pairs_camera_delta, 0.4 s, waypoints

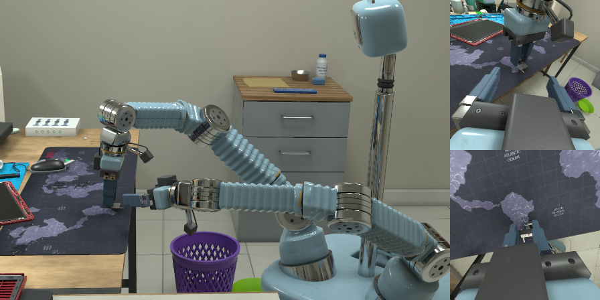R -299 124 1770, -14 94 30, -2 -31 95, 29. L -199 110 1694, -71 4 71, 69 -20 70, 94. Camera 701, 3 -95 -30

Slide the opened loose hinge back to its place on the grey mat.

R: position x=-28 y=+1 z=-19 rotation rx=-0.1 ry=+0.8 rz=+0.0 grip=-29 | L: position x=+0 y=+1 z=+0 rotation rx=+0.0 ry=+0.0 rz=+0.1
